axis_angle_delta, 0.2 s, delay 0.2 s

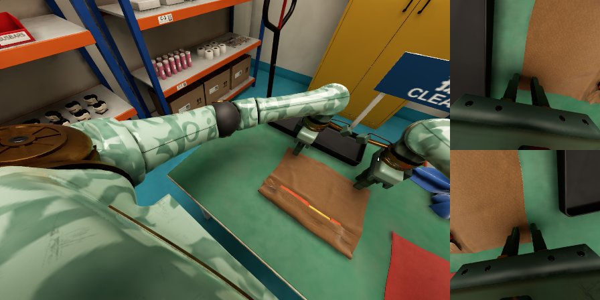R 603 -152 822, -3 0 -100, 100 1 -3, 24. L 603 55 821, -3 0 -100, -100 -2 3, 25. Base. Head 40 53. Camera 166 47 1267, 47 39 -80, 64 -77 0

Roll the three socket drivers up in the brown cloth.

right position: 0.1 -0.1 -0.5; rotation: -0.45 -0.87 -0.21 0.1
left position: 0.1 0.1 -0.5; rotation: -0.23 -0.97 0.11 0.1
base: 0.0 0.0 0.0
